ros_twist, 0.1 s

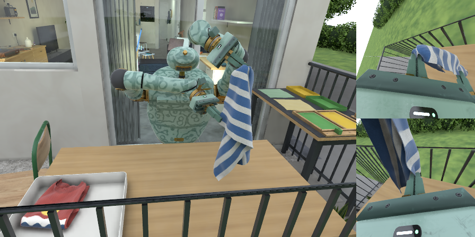R 598 112 1115, 81 50 -31, 54 -84 6, 2. L 603 170 1309, 56 69 -45, 8 -59 -80, 3. Base. Camera 1325 -101 1461, -90 7 -43, 6 100 4

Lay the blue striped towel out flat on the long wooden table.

right_twist: {linear: {x: 0.002, y: -0.084, z: 0.021}, angular: {x: -0.37, y: -0.10, z: 0.10}}
right_gripper: {position: 0.000}
left_twist: {linear: {x: -0.007, y: -0.002, z: -0.018}, angular: {x: 0.02, y: 0.09, z: -0.47}}
left_gripper: {position: 0.000}
cmd_vel: {linear: {x: 0.000, y: 0.000}, angular: {z: 0.00}}
